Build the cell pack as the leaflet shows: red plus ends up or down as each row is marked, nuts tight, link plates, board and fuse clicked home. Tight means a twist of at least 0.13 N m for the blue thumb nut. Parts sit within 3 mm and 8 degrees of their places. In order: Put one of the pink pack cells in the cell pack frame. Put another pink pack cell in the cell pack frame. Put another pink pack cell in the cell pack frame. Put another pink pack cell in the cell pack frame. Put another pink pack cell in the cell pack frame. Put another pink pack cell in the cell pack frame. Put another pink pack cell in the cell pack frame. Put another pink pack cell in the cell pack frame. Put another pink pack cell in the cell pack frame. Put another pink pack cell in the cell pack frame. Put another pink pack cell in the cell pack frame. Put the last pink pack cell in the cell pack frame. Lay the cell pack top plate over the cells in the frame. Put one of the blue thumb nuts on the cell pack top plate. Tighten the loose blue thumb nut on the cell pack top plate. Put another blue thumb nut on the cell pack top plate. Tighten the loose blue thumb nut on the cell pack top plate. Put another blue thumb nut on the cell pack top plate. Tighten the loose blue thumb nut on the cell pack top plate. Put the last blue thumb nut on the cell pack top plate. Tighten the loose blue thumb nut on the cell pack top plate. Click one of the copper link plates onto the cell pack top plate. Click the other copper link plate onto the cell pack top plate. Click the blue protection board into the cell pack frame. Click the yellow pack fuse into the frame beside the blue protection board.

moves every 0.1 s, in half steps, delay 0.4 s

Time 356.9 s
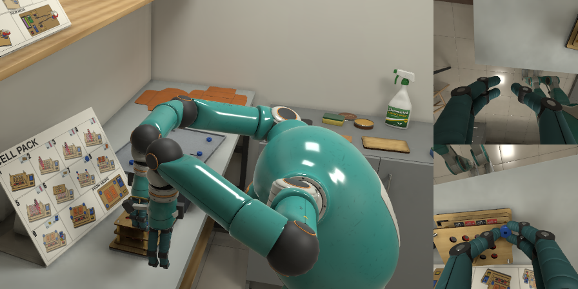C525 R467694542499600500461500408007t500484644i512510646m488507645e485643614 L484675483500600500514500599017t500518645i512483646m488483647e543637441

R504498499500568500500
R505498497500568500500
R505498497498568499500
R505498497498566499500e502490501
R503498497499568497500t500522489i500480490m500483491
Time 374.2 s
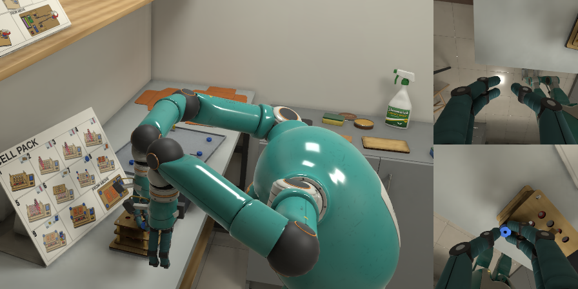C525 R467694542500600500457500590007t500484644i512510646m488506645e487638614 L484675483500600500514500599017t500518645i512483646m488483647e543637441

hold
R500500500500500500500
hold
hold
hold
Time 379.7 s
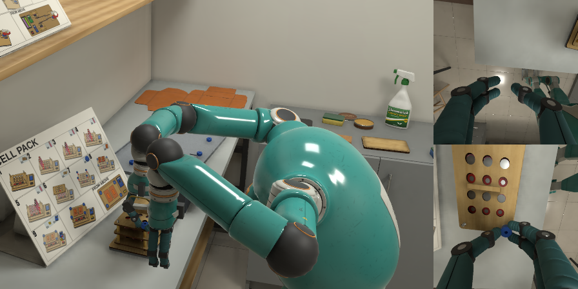C525 R467694542500600500598500482009t500485645i512511646m488510646e485648613 L484675483500600500514500599017t500518645i512483646m488483647e543638441

R503498499500568500500
R503498499500566500500e502494501
R503500499498566499500
R503500499498566499500
R501498498498568499500e501494498
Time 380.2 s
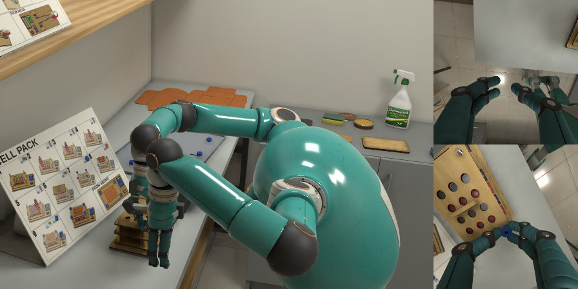C525 R467694542500600500569500427008t500486645i512511646m488509646e485646614 L484675483500600500514500599017t500518645i512483646m488483647e543637441

R501500498500568500500
R501500498498566499500
R501500496498566499500e502490501
R501500496498568499500
R501500496500568500500
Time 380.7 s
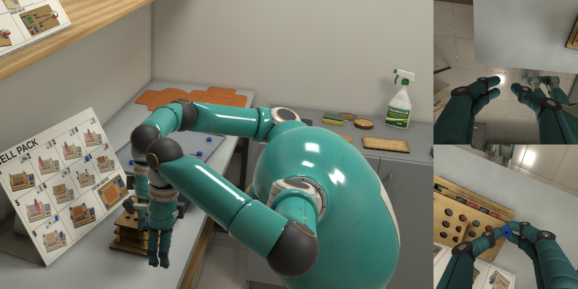C525 R467694542500600500513500401008t500486645i512511646m488509646e485645614 L484675483500600500514500599017t500518645i512483646m488483647e543637441

R501500496498566499500
R501500498498566499500
R499500497498568499500
R499500496500568500500e504490501
R499500496500568500500
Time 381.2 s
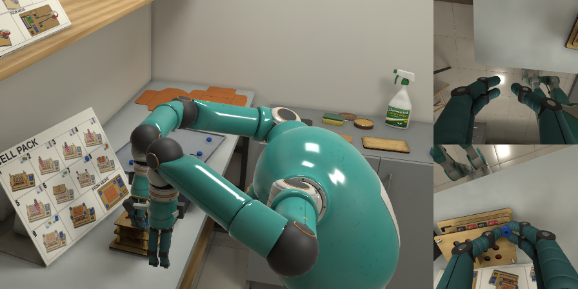C525 R467694542500600500452500412008t500486645i512511646m488509646e485644614 L484675483500600500514500599017t500518645i512483646m488483647e543638441

R499498497498568499500
R499498497497568501500
R499500497497566501500
R499498497500566500500
R497498497500568500500e503488497
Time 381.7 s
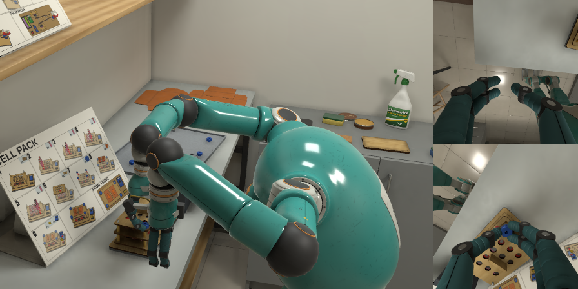C525 R467694542500600501409501458008t500486645i512511646m488509646e486642614 L484675483500600500514500599017t500518645i512483646m488483647e543638441

R497500497498568499500i500480490
R498500499498568499500
R498500499498568499500
R498500499500564500500
R499500502500550500500i500483491m500479490e503490503
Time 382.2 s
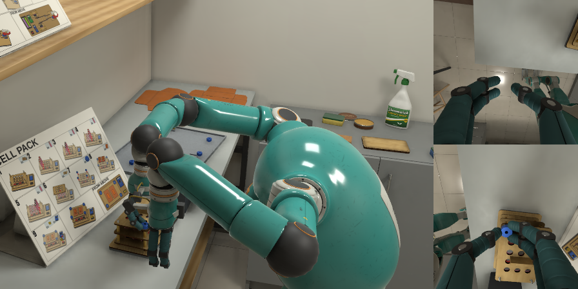C525 R467694542500600501402500519008t500486645i512511646m488510646e486641614 L484675483500600500514500599017t500518645i512483646m488483647e543638441

R499500502500534500500
R499500502500524500500
R499500502498522499500
R499500502498522499500
R500500500500500500500
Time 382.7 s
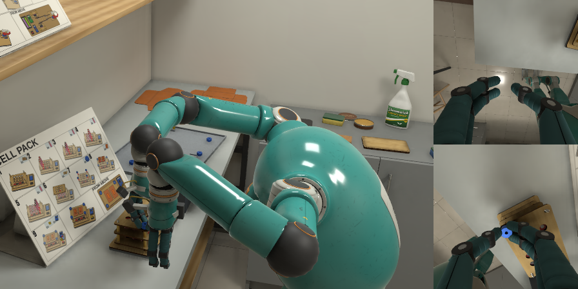C525 R467694542500600500428500569008t500486645i512509645m488511646e486639614 L484675483500600500514500599017t500518645i512483646m488483647e543637441

hold
hold
hold
hold
Rt500523488i500485493m500481491
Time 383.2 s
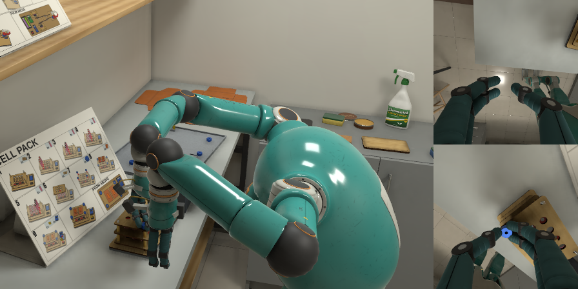C525 R467694542500600500439500579007t500486645i512509645m488511646e487639613 L484675483500600500514500599017t500518645i512483646m488483647e543637441

Rt500511496i500493498m500491497
Rt500499500i500501500m500501500
Rt500498500i500502500m500502500
Rt500497500i500503500m500502500
Rt500497500i500504500m500503500
Rt500494500i500509500m500509500
Ri500510500m500510500
R500500500t500497500m500509500
Ri500504501m500506500
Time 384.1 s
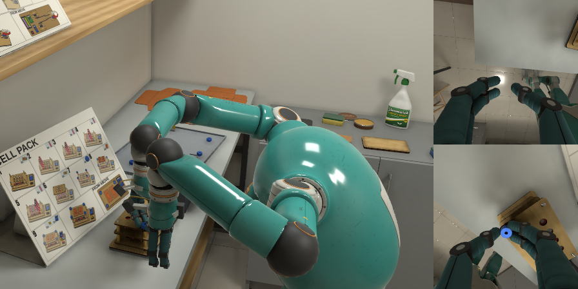C525 R467694542500600500437500578014t500482645i512512646m488514647e487639613 L484675483500600500514500599017t500518645i512483646m488483647e543637441

Rm500503500
Rm500499500
Ri500499500m500497500
R500492500
R499482502500498500500
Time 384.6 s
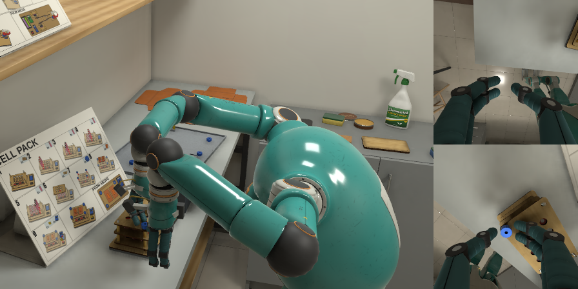C525 R467694542500600500438500578029t500477645i512522647m488525646e487639614 L484675483500600500514500599017t500518645i512483646m488483647e543637441

R503474516500494500500
R509468537500486500500
R514472566500478500500
R520484595500470500500e489488597
R522496612500464500500
R524500619501462498500
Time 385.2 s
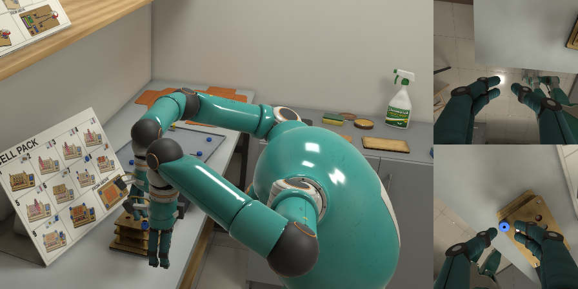C525 R468689544500600500435500576027t500477645i512522647m488522646e487638615 L484675482500600500514500599017t500518645i512483646m488483647e543637441

R524500621503462499500
R524500621503462499500
R524502619501462498500e530508615
R524502621501462498500
R526500622503462499500
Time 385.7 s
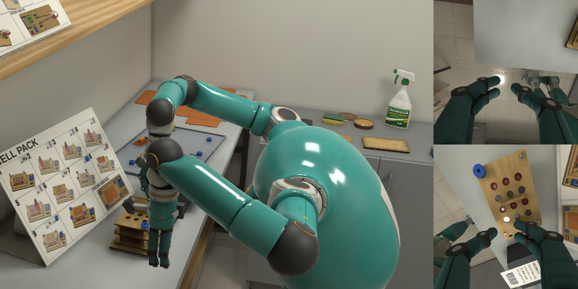C525 R474686572500600500415500553027t500477645i512522647m488522646e485636642 L484675483500600500514500599017t500518645i512483646m488483647e543637441

R526500620503462499500
R524500619502462501500
R522500619502462501500
R524502621503462499500e594504592
R524504619501462498500e607502585
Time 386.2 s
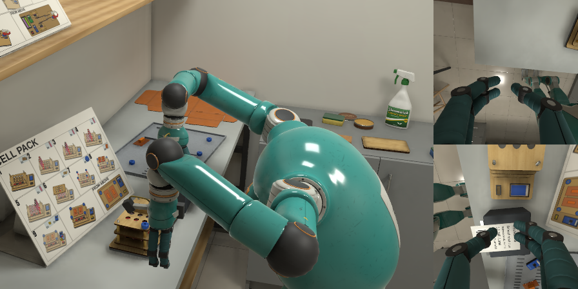C525 R481686605500600500402500519027t500477645i512522647m488522646e494639674 L484675483500600500514500599017t500518645i512483646m488483647e543638441

R525506617501462498500e615498573
R524508619503462499500e621494560
R524508619502460501500e626486545
R524510619502460501500
R524512619503462499500
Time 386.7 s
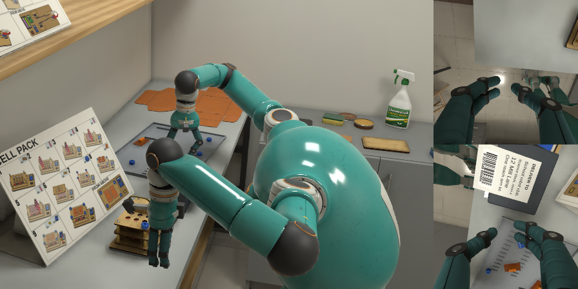C525 R487687637500600499401500484027t500477645i512522647m488522646e519642700 L484675483500600500514500599017t500518645i512483646m488483647e543637441

R522510619503462499500
R523510617502460501500
R523510617502460501500e585484492
R524510619502462501500e568492491
R522510621500462500500
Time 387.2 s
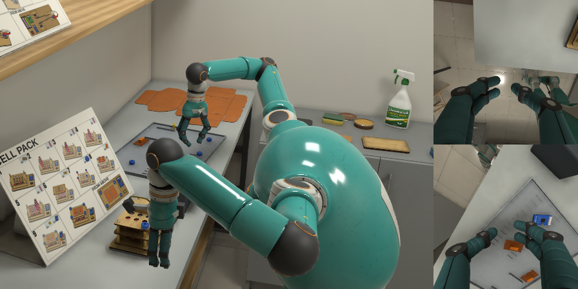C525 R495689670500600500413500450027t500477645i512522647m488522646e553637712 L484675483500600500514500599017t500518645i512483646m488483647e543637441

R522510619502460501500
R525510617503460499500
R523512611502464501500
R518518599502468501500
R513528571502476501500
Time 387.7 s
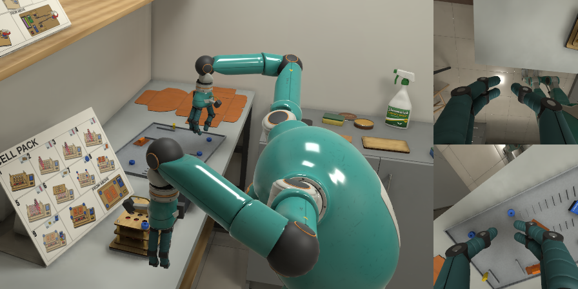C525 R501692702500600499436499423027t500477645i512522647m488522646e575633709 L484675483500600500514500599017t500518645i512483646m488483647e543637441

R506534540502486501500
R503532518
R501524504
R500514500
hold
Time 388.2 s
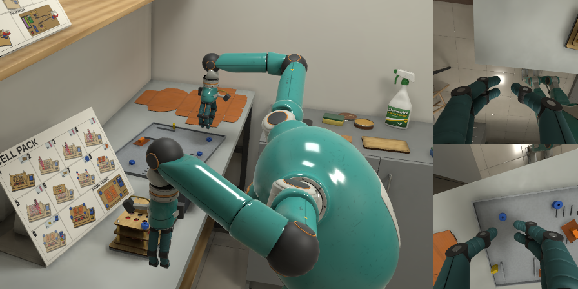C525 R507697727500600499460499408027t500477645i512521647m488522646e579632708 L484675483500600500514500599017t500518645i512483646m488483647e543637441

R501502498500498500500
R499500497
hold
hold
R503508499t500501500i500498500m500499500
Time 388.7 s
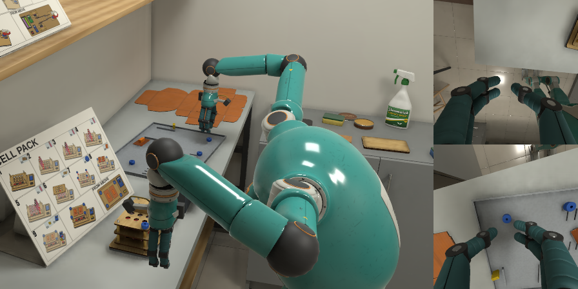C525 R507702729500600500461500408027t500477645i512521647m488522646e578633708 L484675483500600500514500599017t500518645i512483646m488483647e543637441

R505516497t500502500m500498500e504506501
R507528498t500509497i500493498m500493498
R508534496t500502499i500497499m500498499
R507536498t500509497i500492498m500493498
R504530499t500499501i500500501m500500501
R501522498t500505499i500496499m500496499
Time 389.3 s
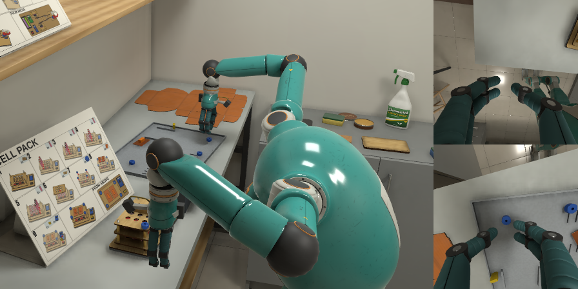C525 R508704728500600500462500408026t500478645i512520647m488521646e579633709 L484675483500600500514500599017t500518645i512483646m488483647e543637441

R501514498t500495502i500504501m500503501
R500508500t500495502m500503501
Ri500505501
Rt500495502
Rt500495502i500504501
